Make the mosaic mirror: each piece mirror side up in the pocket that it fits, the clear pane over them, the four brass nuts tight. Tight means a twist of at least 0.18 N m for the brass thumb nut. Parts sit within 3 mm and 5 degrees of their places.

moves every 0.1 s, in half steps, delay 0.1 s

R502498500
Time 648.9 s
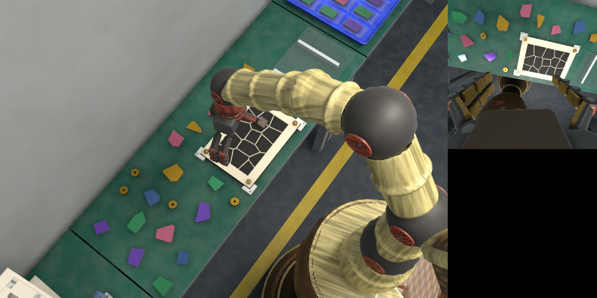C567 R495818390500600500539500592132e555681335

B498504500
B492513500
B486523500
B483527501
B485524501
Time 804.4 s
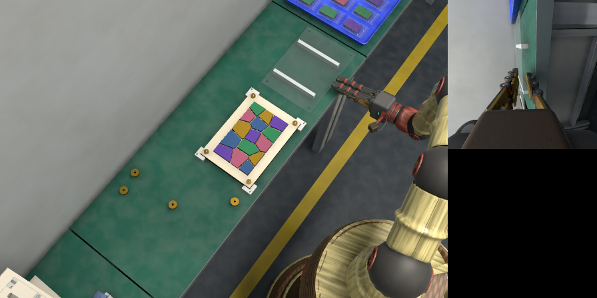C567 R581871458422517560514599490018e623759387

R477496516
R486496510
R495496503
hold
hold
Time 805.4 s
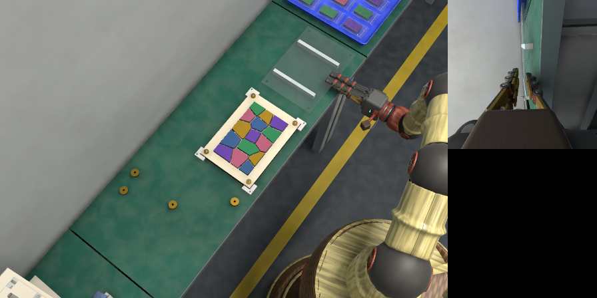C567 R576871462420504560504600497015e620767390

R499492496
R501490498
R501486498
R501490498
hold
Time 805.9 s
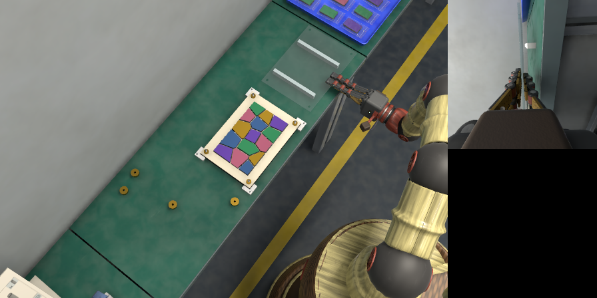C567 R576870461420500561500600500003e620769391

hold
R500484498
R499472494
R487460482
R473458463
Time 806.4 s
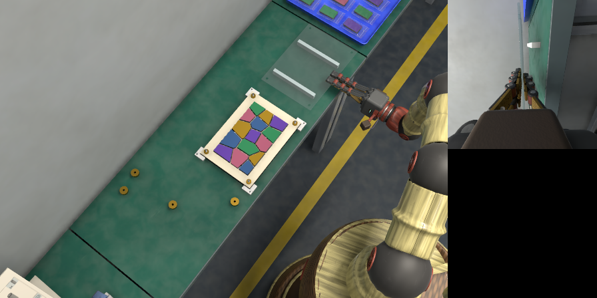C567 R576867461421501561500600500003e620767390

R455470441
R443486425
R435496419500498502500
R435496419500498500500
R437496419
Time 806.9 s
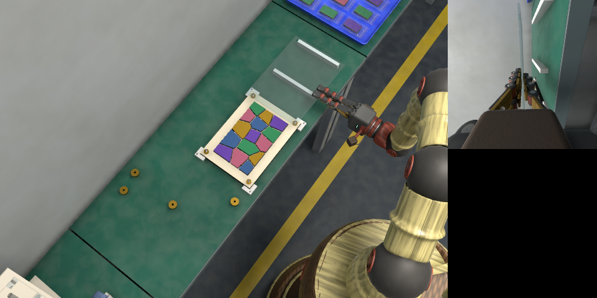C567 R562862444421501561501600499003e613758388

R436494417
R436496417
R437496419500498500500
R437496419
R437496419
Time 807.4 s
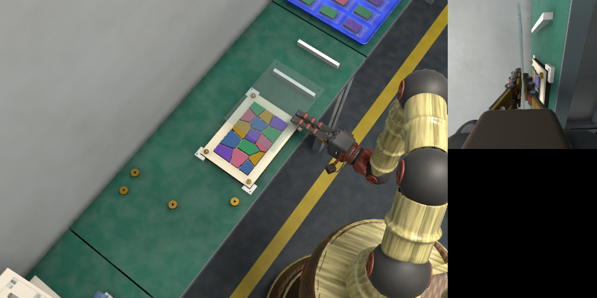C567 R546862424421503561502600498003e602756386

R440496422
R446498431
R457504442500498500500
R469510456
R481508472
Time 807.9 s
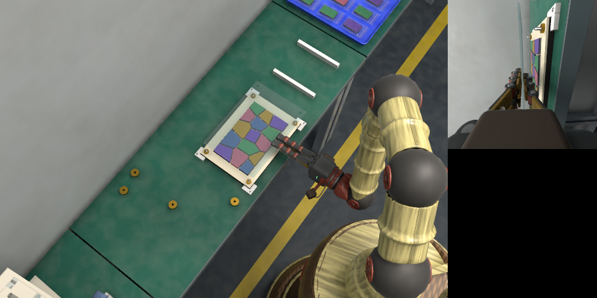C567 R530863404421504561503600498003e587759385

R489508482
R496502491
Re492508518
Re494504518
hold
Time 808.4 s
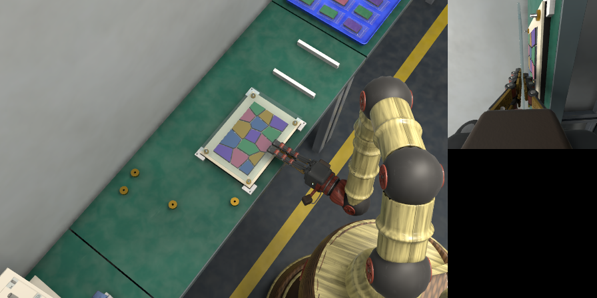C567 R528865401420504560503600498003e583762386

hold
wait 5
R501498498
R501500498
R501502498
R501504498
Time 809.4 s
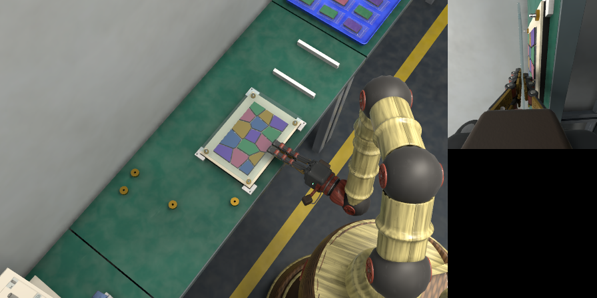C567 R528866401420504560503600498003e583763387

R501504498
R501504498
R501504498
R501504498
R501502498
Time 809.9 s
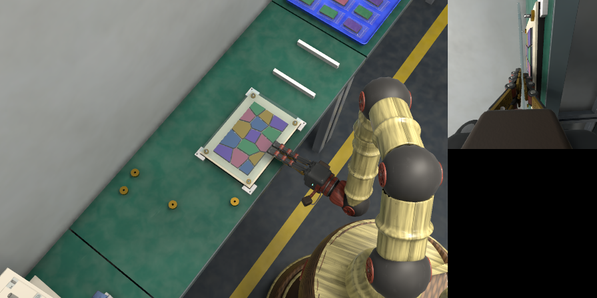C567 R528868401420504560503600498003e583765387

R501502498
R501504498
R501504498e499512506
R501502498e499510506
R501496498e498500499
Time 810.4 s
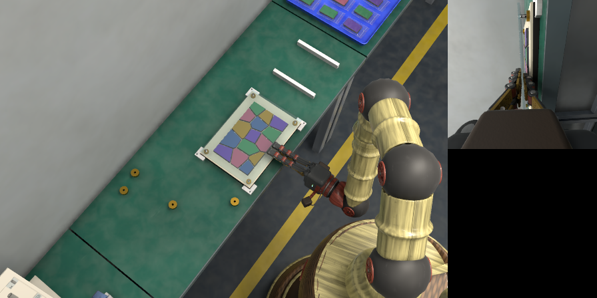C567 R528870401420504560503600498003e583767387

hold
hold
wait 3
R500496498500500502510
R500494498500500502505
hold
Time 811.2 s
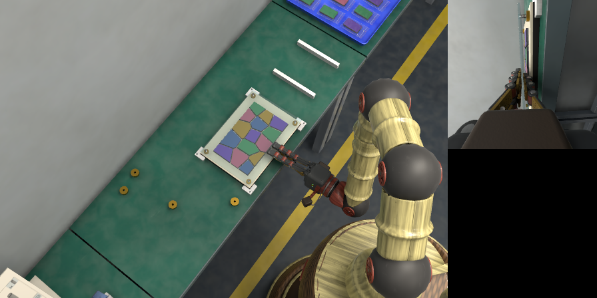C567 R528870401420504560503600497003e583767387

R501492498
R505494497
R509498494
R516500488
R520500481
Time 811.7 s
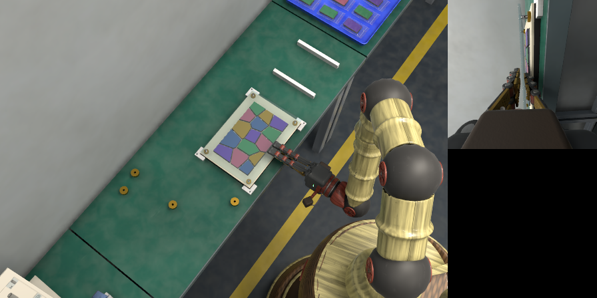C567 R529869400420503560502600498011e584767387

R525500477
R525500477
R524498480
R520498483
R516496488
